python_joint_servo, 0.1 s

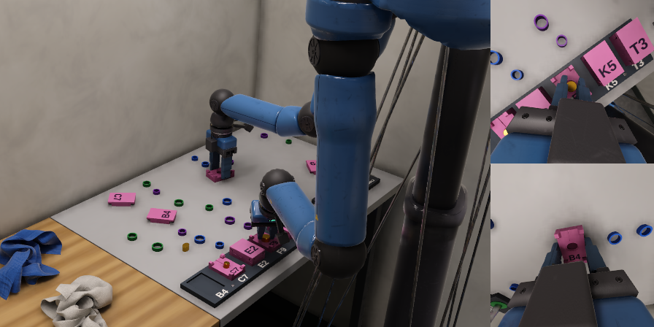R joints 20 15 73 0 -88 -75, 501 -367 21, 0 0 -100, 83 -56 0, 47. L joints -53 -19 109 6 -63 -13, 264 -69 42, 20 -43 -88, -91 -42 0, 20. Torso joints 767. Base. Camera -97 1286 966, 27 -85 -46, -94 -33 5
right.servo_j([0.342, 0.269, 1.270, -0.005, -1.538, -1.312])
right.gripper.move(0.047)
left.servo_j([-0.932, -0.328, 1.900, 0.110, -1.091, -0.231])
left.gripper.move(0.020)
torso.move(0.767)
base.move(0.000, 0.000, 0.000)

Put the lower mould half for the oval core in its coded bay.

right.servo_j([0.342, 0.269, 1.266, -0.005, -1.536, -1.312])
right.gripper.move(0.044)
left.servo_j([-0.933, -0.324, 1.883, 0.110, -1.082, -0.232])
left.gripper.move(0.011)
